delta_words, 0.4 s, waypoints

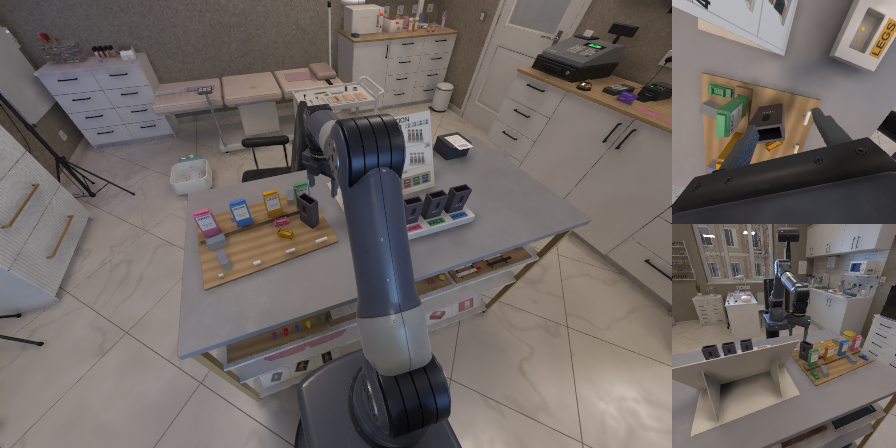R -41 524 633, 0 100 0, 82 -1 -57, 79. Base. Head -18 48. Camera 1575, 0 74 67, 100 0 0

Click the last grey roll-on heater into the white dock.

R left 53 down 19 near 2 cw 8
